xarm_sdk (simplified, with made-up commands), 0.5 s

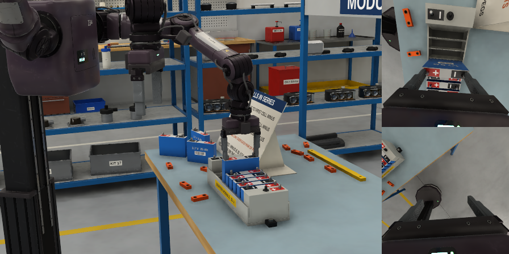R 454 -380 417, 0 0 -100, 0 -100 0, 110. L 578 148 145, -1 0 -100, 87 49 -1, 95. Base. Camera 808 -1437 638, -23 94 -24, 97 23 -3
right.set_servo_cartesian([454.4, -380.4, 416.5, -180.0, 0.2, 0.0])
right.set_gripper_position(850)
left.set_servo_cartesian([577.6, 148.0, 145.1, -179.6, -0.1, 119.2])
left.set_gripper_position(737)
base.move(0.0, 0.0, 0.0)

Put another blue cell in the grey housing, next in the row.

right.set_servo_cartesian([454.1, -380.5, 416.6, -180.0, 0.1, 0.0])
left.set_servo_cartesian([577.1, 148.8, 108.0, -179.7, -0.2, 119.2])
left.set_gripper_position(660)
base.move(0.1, 0.1, 0.0)
